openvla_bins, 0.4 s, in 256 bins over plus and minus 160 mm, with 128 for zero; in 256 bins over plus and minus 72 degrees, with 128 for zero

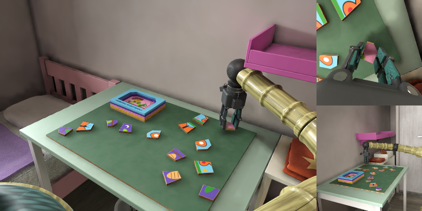R 293 70 1033, -1 86 51, 100 -3 8, 39. Camera 619, 2 -87 -49

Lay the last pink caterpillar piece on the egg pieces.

52 94 161 133 111 115 80
